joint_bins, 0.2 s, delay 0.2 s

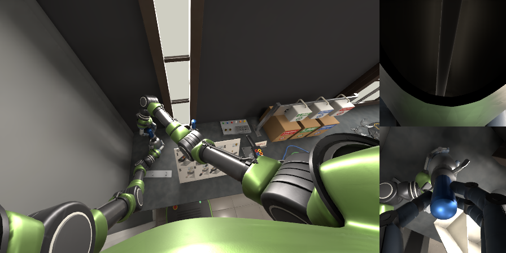R joints -33 44 53 40 -100 89, 570 176 256, 0 0 -100, 64 -77 0, 20, tips 0 -20 143, 12 18 146, -12 17 145. L joints 9 9 39 104 -61 -35, 605 168 49, 96 -16 -22, -16 -99 0, 37, tips 0 29 143, 12 -26 144, -12 -26 144. Torso joints 841. Base. Camera 104 -9 974, 54 -10 -84, -17 -99 0

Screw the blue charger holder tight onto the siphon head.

121 114 152 87 164 212 12 128 126 129 128 130 129 128 130 128 128 128 127 128 128 128 46 128 128 128 128 128 128 128 128 128 128 128 128 128
